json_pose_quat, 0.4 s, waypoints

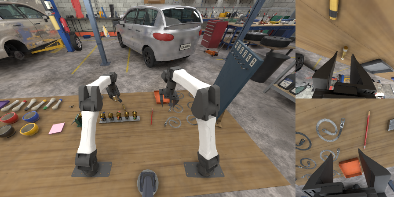R 404 -140 131, 5 4 -100, -1 100 4, 75. L 583 293 35, 36 20 -91, -50 87 0, 41. Camera -77 0 651, 73 0 -68, 0 -100 0
{"right": {"position": [0.404, -0.140, 0.131], "rotation": [0.025, -0.005, 0.999, 0.020], "gripper": 0.075}, "left": {"position": [0.583, 0.293, 0.035], "rotation": [0.202, -0.253, 0.945, 0.051], "gripper": 0.041}}

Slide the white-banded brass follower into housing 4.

{"right": {"rotation": [0.025, -0.004, 0.999, 0.019]}, "left": {"position": [0.583, 0.293, 0.027], "rotation": [0.201, -0.255, 0.945, 0.052], "gripper": 0.039}}
